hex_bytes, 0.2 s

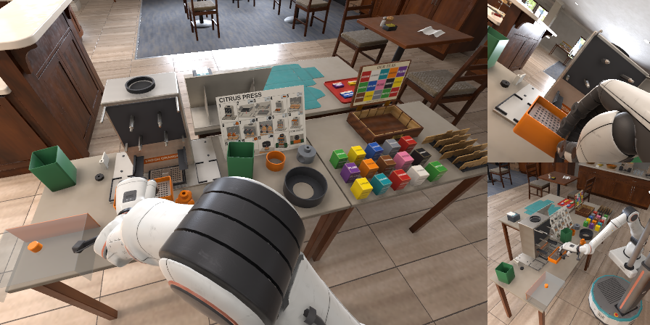R -346 670 429, -11 91 40, -24 -42 88, 0, tips 22 58 175, 34 77 178, 9 77 178, -14 61 79, -31 59 72. Base. Camera 827, 0 74 67, 100 0 0

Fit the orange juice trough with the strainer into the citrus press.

66496775F7F78137F9FFF800800800800800800800800800800800800800800800800800800
